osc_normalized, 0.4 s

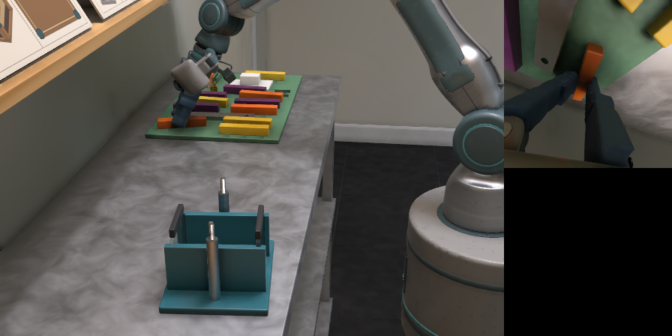R 694 50 32, 35 23 -91, -55 84 0, 18. Base. Camera -118 1296 574, 41 -81 -41, -90 -44 -2

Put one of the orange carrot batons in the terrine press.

[-0.040, 0.051, 0.185, 0.000, 0.000, 0.000, 0.78, 0.000, 0.000, 0.000]
